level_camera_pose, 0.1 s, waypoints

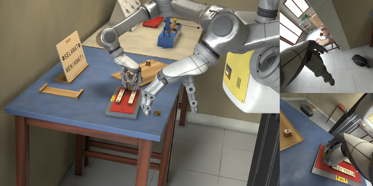R 25 773 1849, 0 100 0, 97 0 -26, 15, tips 16 34 134, 26 67 136, 7 64 135, -11 47 60. L 118 482 1038, 0 100 0, 99 0 16, 104, tips 9 10 133, 25 -112 135, 6 -113 135, -11 -113 131. Base. Camera 815, 3 40 92, 100 -9 0
R506693712500600500597500474015t500500500i500500500m500500500r500500500 L530621510500600500599500516104t500500500i500500500m500500500r500500500 B500500500

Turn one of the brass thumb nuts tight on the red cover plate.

R507693713500600500584500446001t501517494i498490497m500496498r500499500 L530620510500600500599500516104
